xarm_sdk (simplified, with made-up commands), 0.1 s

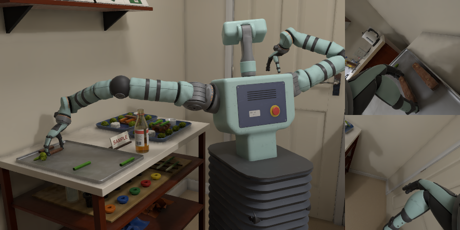R 354 -340 277, 0 0 -100, 100 0 0, 81, tips 13 -10 103, 18 89 104, 3 90 105. L 283 800 16, 0 0 -100, 71 -70 0, 70, tips 12 0 105, 20 -81 105, 5 -83 105. Base. Camera -1177 796 508, 91 -33 -25, -35 -94 -2
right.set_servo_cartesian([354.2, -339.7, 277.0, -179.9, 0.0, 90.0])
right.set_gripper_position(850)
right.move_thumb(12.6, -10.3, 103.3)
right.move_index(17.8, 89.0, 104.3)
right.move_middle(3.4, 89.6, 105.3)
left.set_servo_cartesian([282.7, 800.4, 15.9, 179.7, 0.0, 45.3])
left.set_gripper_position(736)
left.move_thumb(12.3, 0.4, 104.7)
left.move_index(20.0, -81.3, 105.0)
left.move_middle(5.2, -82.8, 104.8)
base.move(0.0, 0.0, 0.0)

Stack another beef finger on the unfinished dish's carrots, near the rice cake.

right.set_servo_cartesian([354.4, -339.7, 277.0, -179.9, 0.0, 90.0])
left.set_servo_cartesian([282.8, 800.5, 15.3, 179.6, 0.0, 45.3])
left.set_gripper_position(581)
left.move_thumb(12.5, -5.0, 105.1)
left.move_index(20.0, -77.3, 106.0)
left.move_middle(5.1, -80.8, 105.1)
base.move(0.1, -0.1, 0.0)
